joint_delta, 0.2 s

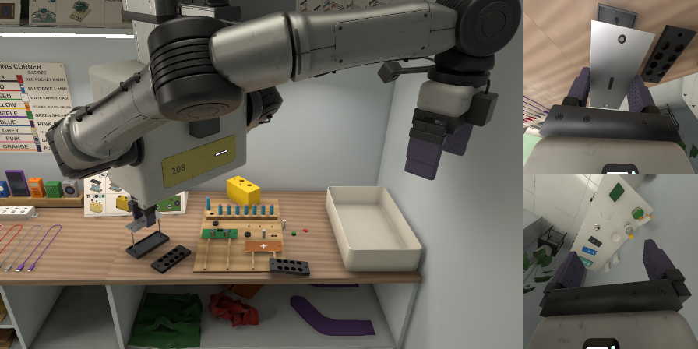R joints 122 0 -104 55 -57 98 -127, 579 31 723, 0 0 -100, 0 100 0, 94. L joints -47 22 -96 82 -51 -75 33, -381 76 124, 0 0 -100, 99 12 0, 59. Torso joints 587. Base. Camera 735 -486 944, -60 64 -47, 72 69 2

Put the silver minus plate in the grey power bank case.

L503497502491502506502490 B500500500
